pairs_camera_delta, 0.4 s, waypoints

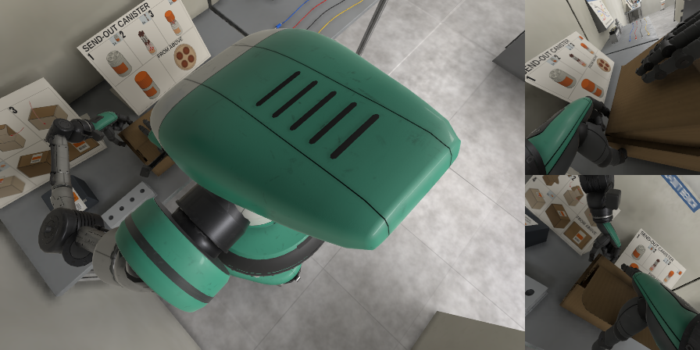R -323 -88 891, -12 23 96, -69 -72 8, 96, tips 15 -16 121, 27 144 97, 4 153 102, -18 145 98, -38 123 85. L -482 -145 957, 23 35 91, -25 92 -29, 40, tips 15 -9 124, 15 -84 125, 6 -44 74, -10 -40 66, -21 -39 59. Base. Camera 1846, 2 -33 -94

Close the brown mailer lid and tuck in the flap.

R: position x=+0 y=-3 z=-7 rotation rx=-0.9 ry=+0.7 rz=-0.2 thumb thumb_x=+0 thumb_y=+0 thumb_z=+1 index index_x=+0 index_y=+2 index_z=-3 middle middle_x=+0 middle_y=+0 middle_z=+0 ring ring_x=+0 ring_y=+0 ring_z=+0 little little_x=+0 little_y=+0 little_z=+0 | L: position x=-1 y=+0 z=+0 rotation rx=+0.1 ry=-0.2 rz=-0.7 grip=-1 thumb thumb_x=+0 thumb_y=-1 thumb_z=+0 index index_x=+0 index_y=+0 index_z=+0 middle middle_x=+0 middle_y=+0 middle_z=+0 ring ring_x=+0 ring_y=+0 ring_z=+0 little little_x=+0 little_y=+0 little_z=-1 | base forward=+1 left=-1 turn_left=+0.0
